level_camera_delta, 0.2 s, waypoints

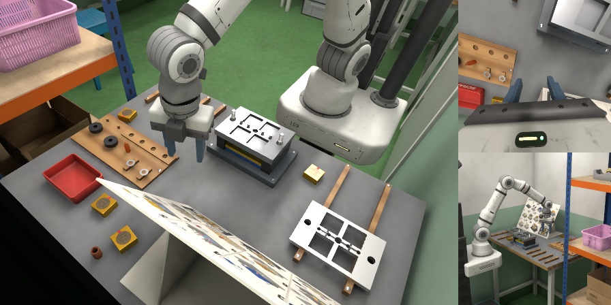R -67 448 404, 1 100 0, 97 -1 -22, 52. Camera 545, 4 74 67, 100 -6 0

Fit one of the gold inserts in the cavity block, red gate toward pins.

R460508477500464501500
